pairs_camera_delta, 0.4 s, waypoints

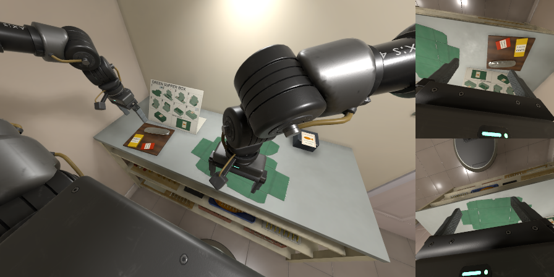R 71 116 393, 0 67 74, -91 -31 28, 110. L -327 -103 623, 13 57 81, -87 -33 37, 110. Base. Camera 1574, 0 -67 -74

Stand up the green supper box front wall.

R: position x=+0 y=+0 z=+0 | L: position x=-59 y=-8 z=+48 rotation rx=+12.4 ry=+10.2 rz=+1.8 | base forward=+0 left=+0 turn_left=+0.0
